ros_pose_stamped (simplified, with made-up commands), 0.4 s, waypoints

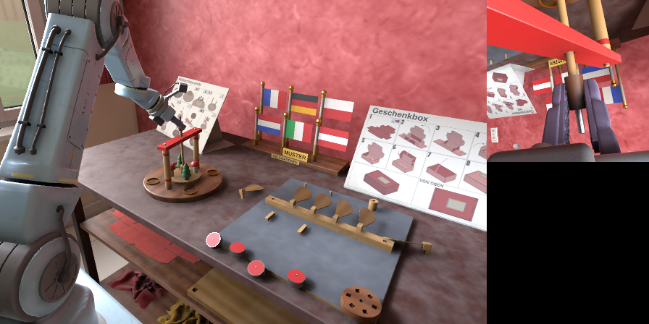R 602 270 211, 67 -20 -71, 29 96 0, 14. Base. Camera -17 -432 500, 74 54 -41, 60 -80 3
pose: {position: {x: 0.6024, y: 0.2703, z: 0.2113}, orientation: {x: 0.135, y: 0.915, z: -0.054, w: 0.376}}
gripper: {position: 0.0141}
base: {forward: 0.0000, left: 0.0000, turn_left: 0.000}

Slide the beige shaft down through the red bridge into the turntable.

pose: {position: {x: 0.6028, y: 0.2698, z: 0.1978}, orientation: {x: 0.135, y: 0.915, z: -0.055, w: 0.376}}
gripper: {position: 0.0004}
base: {forward: 0.0000, left: -0.0002, turn_left: 0.000}
